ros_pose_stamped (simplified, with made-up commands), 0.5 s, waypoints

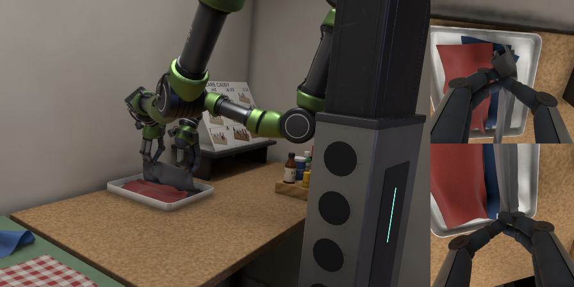R 484 -57 903, 2 -19 -98, 13 -97 19, 0, tips 0 -3 141, 12 3 143, -12 6 145. L 660 -38 898, 11 -7 -99, 14 -99 8, 0, tips 0 5 142, 12 -6 145, -12 -7 145. Base. Camera -419 752 1226, 69 -70 -19, -71 -71 6
right_pose: {position: {x: 0.4841, y: -0.0574, z: 0.9029}, orientation: {x: 0.993, y: 0.067, z: 0.005, w: 0.094}}
right_gripper: {position: 0.0000}
right_thumb: {thumb_x: 0.0000, thumb_y: -0.0027, thumb_z: 0.1413}
right_index: {index_x: 0.0115, index_y: 0.0028, index_z: 0.1433}
right_middle: {middle_x: -0.0115, middle_y: 0.0062, middle_z: 0.1448}
left_pose: {position: {x: 0.6596, y: -0.0381, z: 0.8983}, orientation: {x: 0.995, y: 0.071, z: 0.054, w: 0.039}}
left_gripper: {position: 0.0000}
left_thumb: {thumb_x: 0.0000, thumb_y: 0.0054, thumb_z: 0.1424}
left_index: {index_x: 0.0115, index_y: -0.0064, index_z: 0.1449}
left_middle: {middle_x: -0.0115, middle_y: -0.0068, middle_z: 0.1448}
base: {forward: 0.0000, left: 0.0000, turn_left: 0.000}

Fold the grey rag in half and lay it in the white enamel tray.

right_pose: {position: {x: 0.4817, y: -0.0369, z: 0.8888}, orientation: {x: 0.993, y: 0.067, z: 0.005, w: 0.094}}
right_gripper: {position: 0.0005}
right_thumb: {thumb_x: 0.0000, thumb_y: 0.0086, thumb_z: 0.1352}
right_index: {index_x: 0.0115, index_y: -0.0044, index_z: 0.1399}
right_middle: {middle_x: -0.0115, middle_y: -0.0065, middle_z: 0.1389}
left_pose: {position: {x: 0.6555, y: -0.0098, z: 0.8854}, orientation: {x: 0.996, y: 0.067, z: 0.051, w: -0.025}}
left_thumb: {thumb_x: 0.0000, thumb_y: -0.0084, thumb_z: 0.1353}
left_index: {index_x: 0.0115, index_y: 0.0053, index_z: 0.1395}
left_middle: {middle_x: -0.0115, middle_y: 0.0052, middle_z: 0.1392}
base: {forward: -0.0001, left: -0.0005, turn_left: 0.000}
